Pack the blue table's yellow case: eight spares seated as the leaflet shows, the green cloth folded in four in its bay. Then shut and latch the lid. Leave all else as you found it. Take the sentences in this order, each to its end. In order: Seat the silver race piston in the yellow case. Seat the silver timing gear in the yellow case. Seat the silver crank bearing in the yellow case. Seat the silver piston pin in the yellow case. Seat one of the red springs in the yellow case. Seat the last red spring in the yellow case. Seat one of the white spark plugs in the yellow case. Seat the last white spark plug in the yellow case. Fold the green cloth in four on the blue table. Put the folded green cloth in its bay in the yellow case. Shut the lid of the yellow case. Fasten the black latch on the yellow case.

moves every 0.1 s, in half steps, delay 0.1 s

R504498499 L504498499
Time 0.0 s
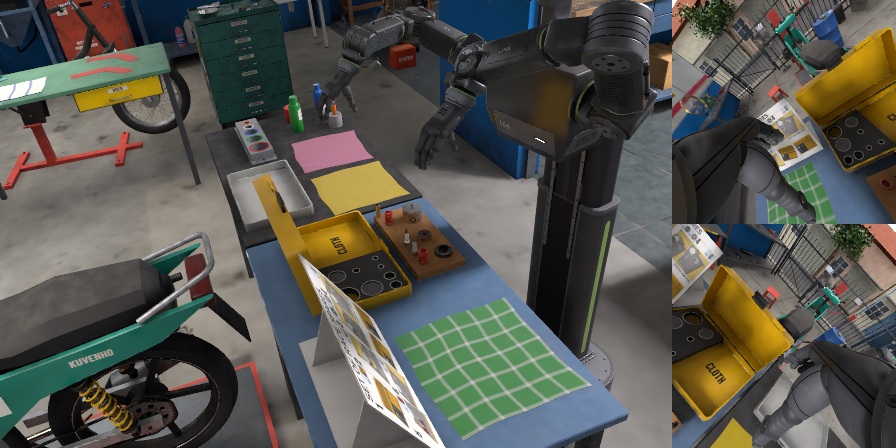C535 R484657610500600500413500450080t513490603i518589604m503590605r489590602l476588586e548623682 L538647521500600500587500550081t513510603i518411604m503410605r489410602l476412586e606579478

B498504496
B492515486
B485530473
L513498495 B480543463
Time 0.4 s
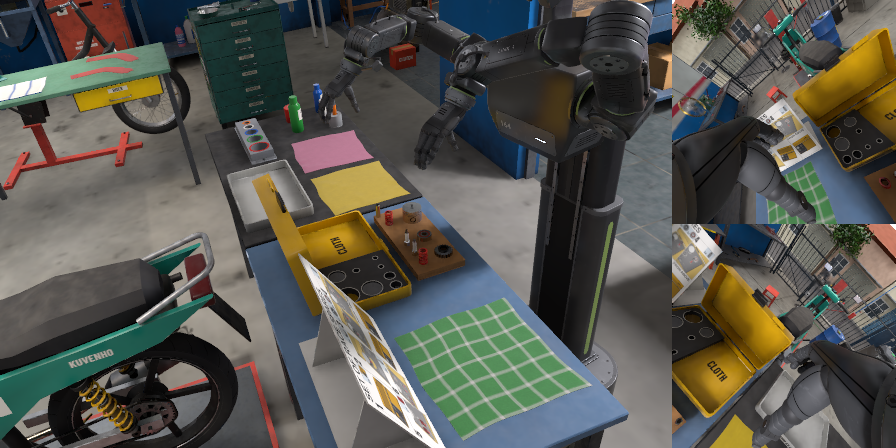C535 R487658612501600500412501452080t513490603i518589604m503590605r489590602l476588586e552623682 L539648522501600500588499548081t513510603i518411604m503410605r489410602l476412586e607579477

B477551457
B476552456
B479546460
B484534469
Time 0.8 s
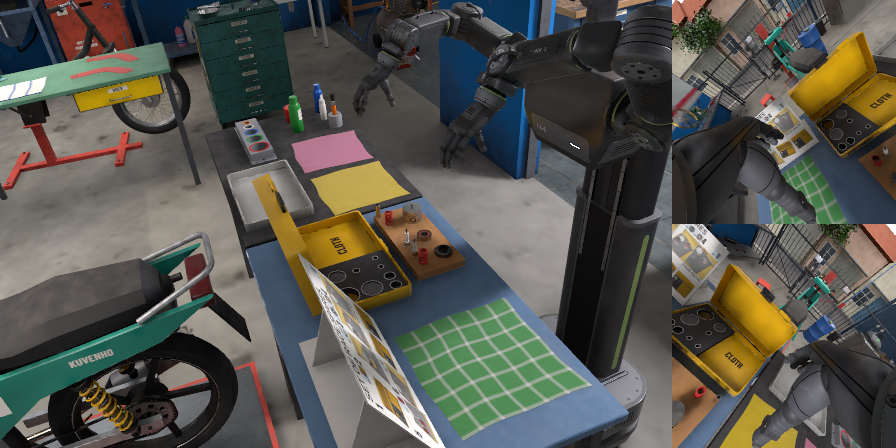C535 R513656613500600500407500463080t513490603i518589604m503590605r489590602l476588586e581623677 L553647517500600500593500537081t513510603i518411604m503410605r489410602l476412586e613579466

B491519482
hold
hold
hold
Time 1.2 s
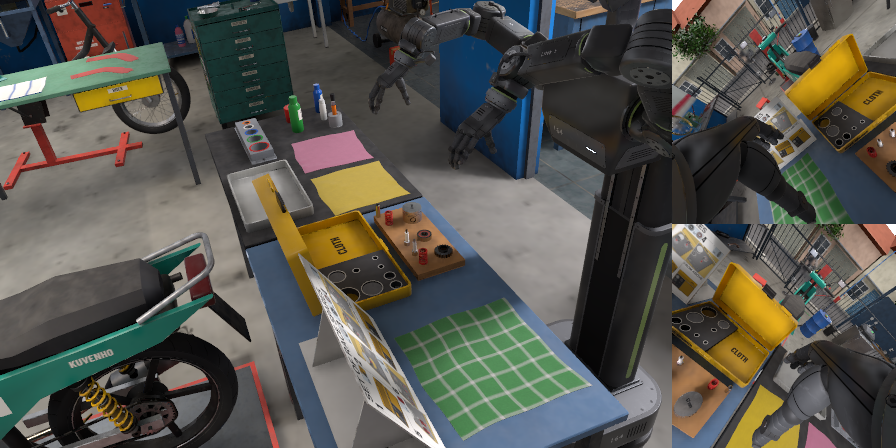C535 R520657614500600500405500467080t513490603i518589604m503590605r489590602l476588586e596624673 L556647517500600500595500533081t513510603i518411604m503410605r489410602l476412586e614579462

hold
hold
hold
hold
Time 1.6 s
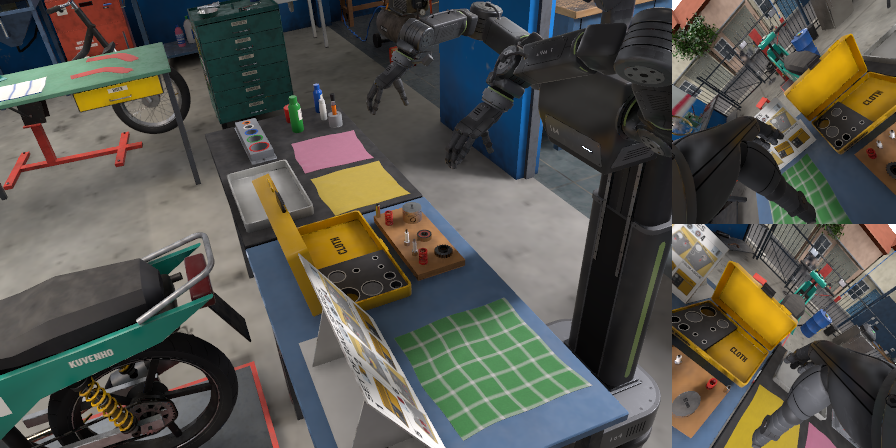C535 R519657615500600500406500467080t513490603i518589604m503590605r489590602l476588586e596623673 L556647517500600500595500533081t513510603i518411604m503410605r489410602l476412586e614579462

hold
hold
R502504499 L502504499
R506514498e498518501 L505516496e500518500
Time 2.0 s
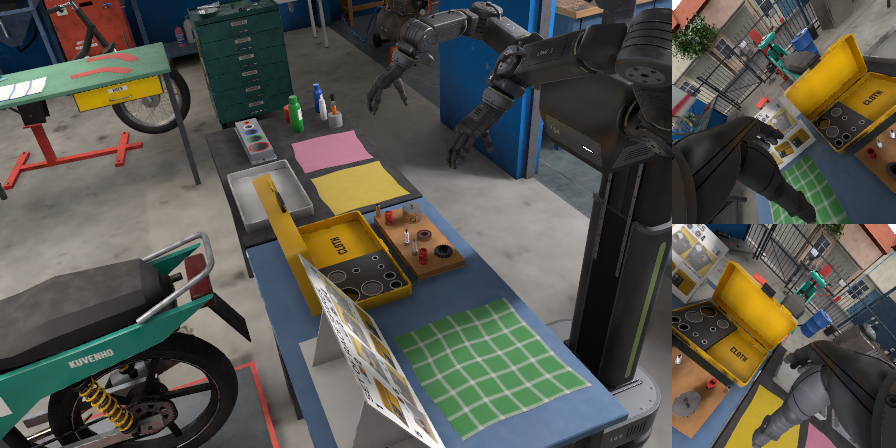C535 R519657615501600500406500467080t513490603i518589604m503590605r489590602l476588586e596623673 L555648517500600500595500533081t513510603i518411604m503410605r489410602l476412586e614579462

R506532498e500536500 L505534496e500536500
R504548499e498552501 L504550499e498552501
R502554499e497558499 L502554499e498556501
R502548499e497554499 L502548499e500552500
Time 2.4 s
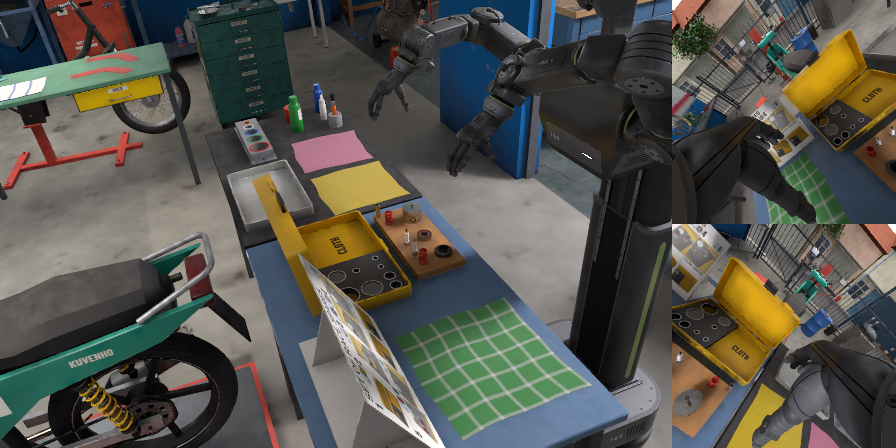C535 R519663615500600500406500467080t513490603i518589604m503590605r489590602l476588586e596628673 L556653517500600500595500533081t513510603i518411604m503410605r489410602l476412586e614583462

R504530499e497538499 L504532499e502536499
hold
hold
hold
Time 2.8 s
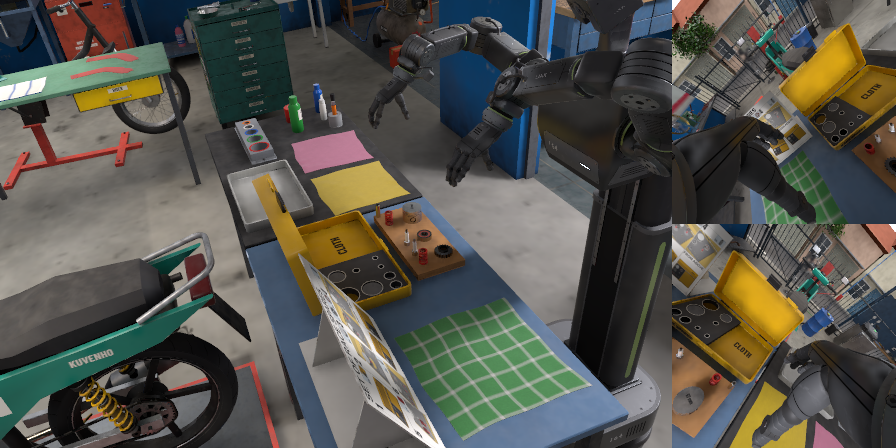C535 R519668615500600500406500467080t513490603i518589604m503590605r489590602l476588586e596634673 L556658517500600500594500533081t513510603i518411604m503410605r489410602l476412586e615590462

R502500499
hold
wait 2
Rr500496501
Ri501500500m501500500r500476499l501487505
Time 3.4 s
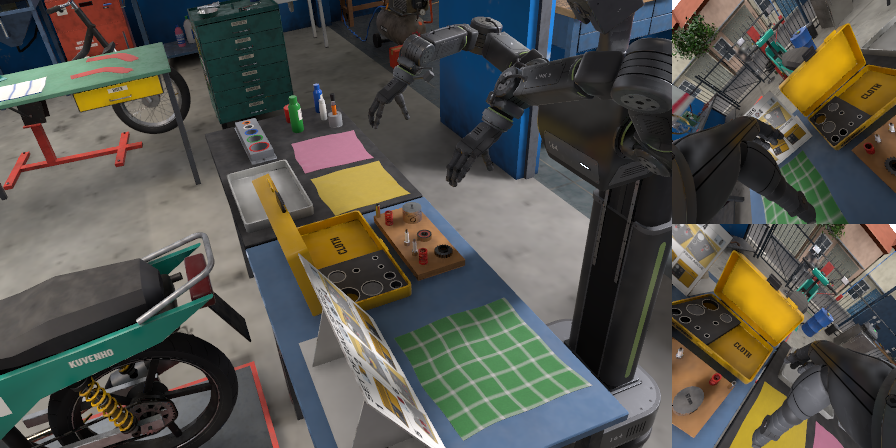C535 R519668615500600500406500467080t513490603i518589604m503590605r489590602l476588586e596634673 L556659517500600500595500533081t513510603i518411604m503410605r489410602l476412586e615590462

Ri502500500r501449481l504461502
Rm502500500r502449459l506446481
Rr503469456l505459462
Rl503482463
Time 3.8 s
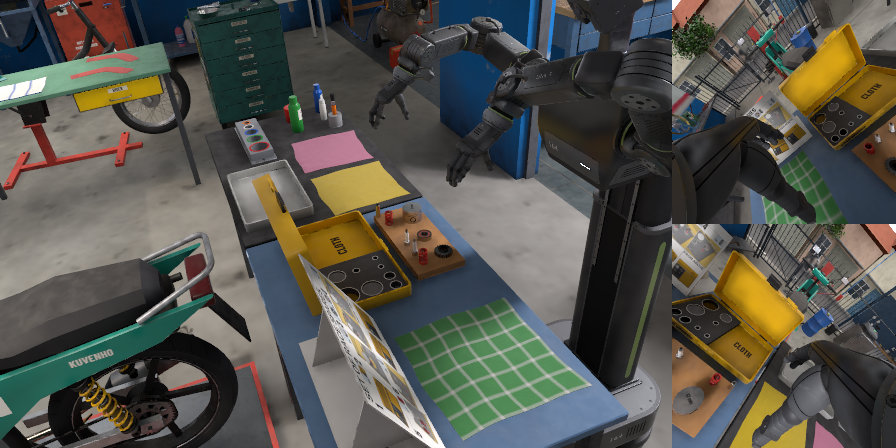C535 R519668615500600500406500467080t513490603i519589604m504590605r490542586l479550588e596634673 L556658517500600500595500533081t513510603i518411604m503410605r489410602l476412586e615590462

Rr500500489
Rr500501497l500500495
Rr500500499l501500498
Rr500500499 Lr500504501
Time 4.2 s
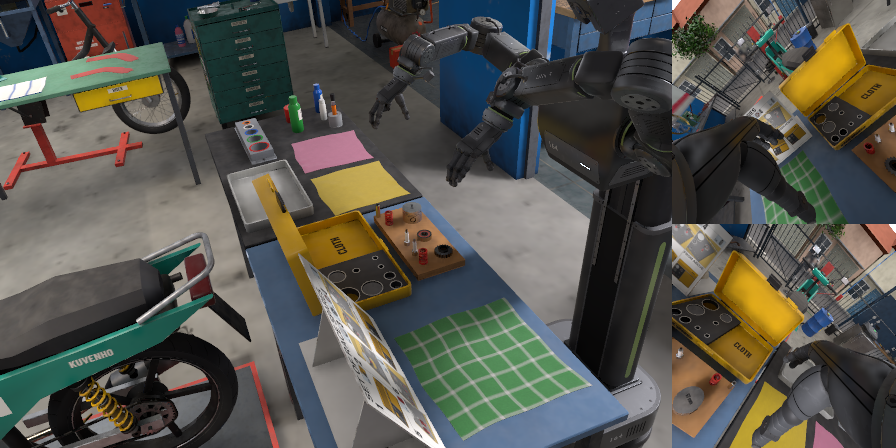C535 R519668615500600500406500467080t513489603i520589604m505590605r492534556l482532552e596634673 L556658517500600500595500533081t513510603i518411604m503410605r489410602l476412586e615590462

Li501500500m501500500r500524499l501513505
Li502500500r501551481l504539502
Rl500501499 Lm502500500r502551460l506554482
Lr502531456l504541462
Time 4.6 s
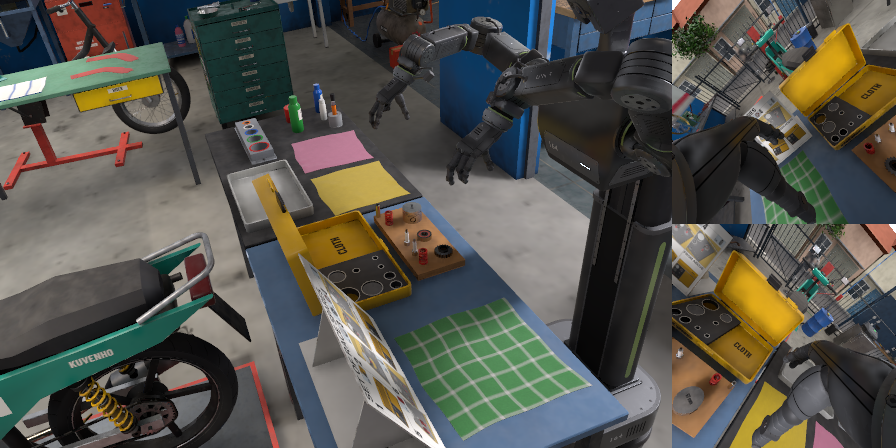C535 R519668615500600500406500467080t513489603i520589604m505590605r492533556l483532551e596634673 L556658517500600500595500533081t513510603i519411604m504410605r489448595l478438591e615590462

Lr502508470l503518463
hold
Ll500499494
Lr500500499l500499498
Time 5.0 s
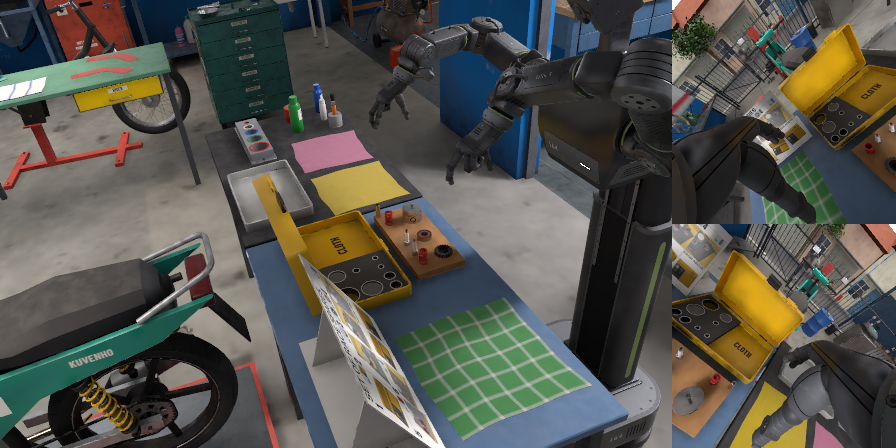C535 R519668615500600500406500467080t513489603i520589604m505590605r492533556l482533550e596634673 L556658517500600500595500533081t513511603i520411604m505411605r492466556l482467552e615590462

R498502501501502504500 Ll500500499
R490508508503506509500e504488499
R478516516506508517500e511480500
R468522524509510526500e514464497
R459522527513506536500e514448493
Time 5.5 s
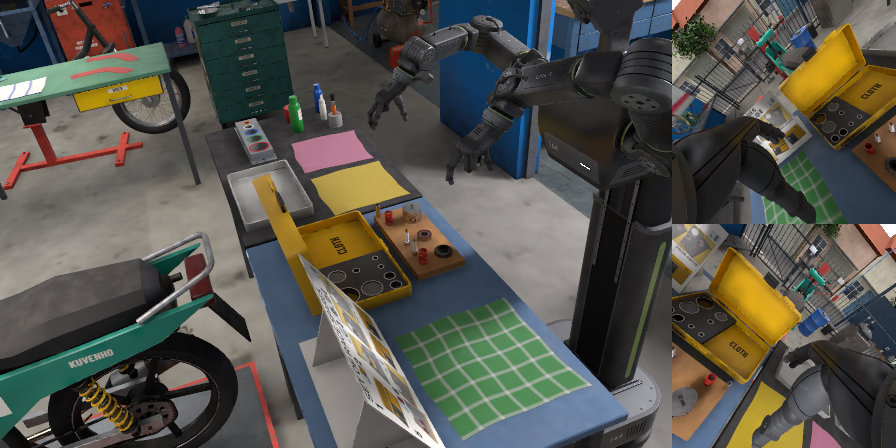C535 R517670616497600501405497469080t513489603i520589604m505590605r492533556l482533550e596633673 L556658517500600500595500533081t513511603i520411604m505411605r492466556l482467551e615590462

R454516520513500544500e509430484
R450508503511488549500e503416478
R456500473507470549500e487406464
R475506437501448538500e473402452
